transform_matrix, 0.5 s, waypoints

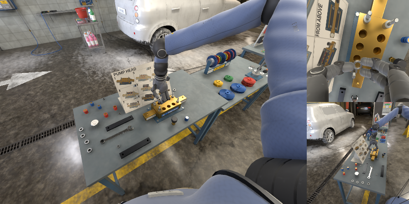R 687 -216 105, -1 0 -100, -90 -44 1, 14, tips 0 -21 159, 15 16 161, -15 15 161. Base. Head -15 46. Camera 135 -27 695, 67 -18 -72, -26 -97 0
matrix: 0.438 -0.899 -0.014 0.687 -0.899 -0.438 0.003 -0.216 -0.009 0.011 -1.000 0.105; gripper: 0.014; thumb: 0.000 -0.021 0.159; index: 0.015 0.016 0.161; middle: -0.015 0.015 0.161
base: 0.000 0.000 0.000
head: -0.261 0.805

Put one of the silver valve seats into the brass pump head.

matrix: 0.438 -0.899 -0.005 0.690 -0.899 -0.438 0.002 -0.218 -0.004 0.003 -1.000 0.077; gripper: 0.000; thumb: 0.000 -0.010 0.154; index: 0.015 0.007 0.156; middle: -0.015 0.006 0.157
